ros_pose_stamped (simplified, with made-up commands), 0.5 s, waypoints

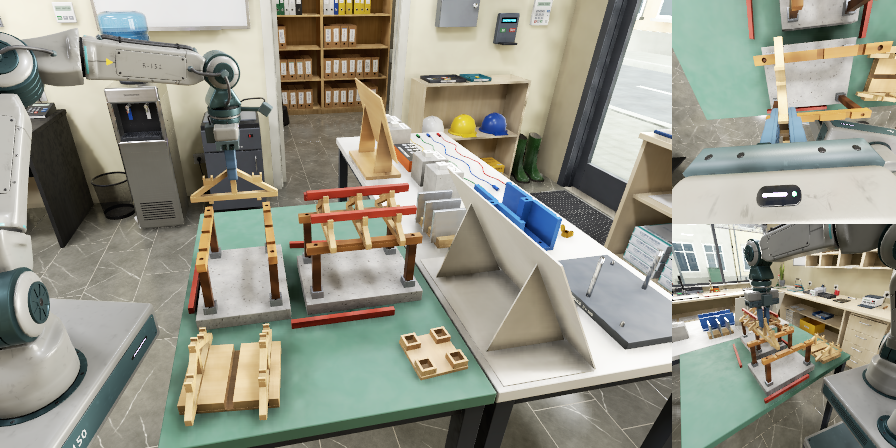R 308 423 270, 0 1 -100, 26 -97 -1, 12. Base. Camera 606 -452 637, -6 87 -49, 100 7 0
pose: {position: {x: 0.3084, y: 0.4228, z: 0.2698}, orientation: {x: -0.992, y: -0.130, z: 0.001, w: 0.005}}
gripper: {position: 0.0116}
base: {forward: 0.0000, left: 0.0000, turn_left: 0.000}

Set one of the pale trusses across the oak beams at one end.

pose: {position: {x: 0.3085, y: 0.4228, z: 0.2650}, orientation: {x: -0.991, y: -0.131, z: 0.001, w: 0.004}}
gripper: {position: 0.0003}
